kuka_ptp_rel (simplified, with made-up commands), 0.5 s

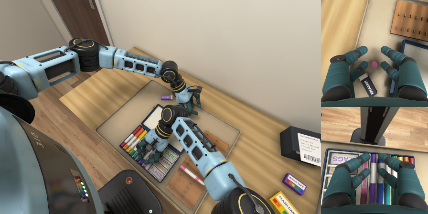R joints 66 17 -94 89 105 -87 -35, 282 5 826, -62 5 -78, -19 96 22, 14, tips 19 -16 131, 19 15 131, -19 16 131, -19 -17 131. L joints 73 28 -92 75 -87 44 -117, 578 17 844, 21 -53 -82, -93 -37 0, 25, tips 19 20 131, 19 -21 131, -19 -22 131, -19 21 131. Torso joints 692. Base. Camera 225 -176 1431, 35 43 -83, 75 -67 -3

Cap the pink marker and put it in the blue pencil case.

R: PTP_REL {A1 1.33, A2 3.91, A3 2.57, A4 4.18, A5 2.52, A6 -0.51, A7 4.54}
R: GRIP(30.8)
R: SET_thumb({thumb_x 0.0, thumb_y -1.4, thumb_z 0.0})
R: SET_index({index_x 0.0, index_y 1.2, index_z 0.0})
R: SET_middle({middle_x 0.0, middle_y 1.2, middle_z 0.1})
R: SET_ring({ring_x 0.0, ring_y -1.2, ring_z 0.1})
L: PTP_REL {A1 -0.72, A2 -0.41, A3 -0.02, A4 -0.90, A5 0.02, A6 -0.48, A7 -0.71}
L: GRIP(5.5)
L: SET_thumb({thumb_x 0.0, thumb_y -9.3, thumb_z 0.0})
L: SET_index({index_x 0.0, index_y 7.2, index_z 0.0})
L: SET_middle({middle_x 0.0, middle_y 7.2, middle_z 0.0})
L: SET_ring({ring_x 0.0, ring_y -7.2, ring_z 0.0})
